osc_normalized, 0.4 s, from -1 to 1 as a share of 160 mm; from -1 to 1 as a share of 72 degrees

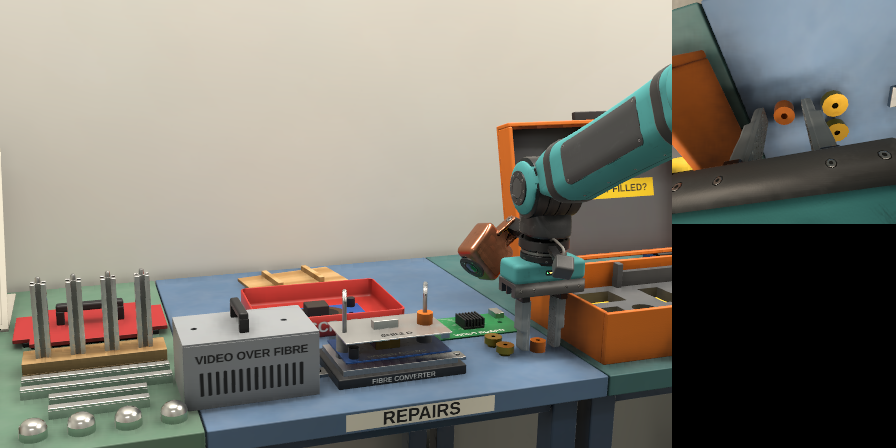R 528 -112 17, 0 0 -100, 17 99 0, 40. Camera -357 670 454, 87 -45 -23, -46 -89 0

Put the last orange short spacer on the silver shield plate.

[0.003, 0.005, -0.005, 0.000, 0.000, 0.000, 1.00]
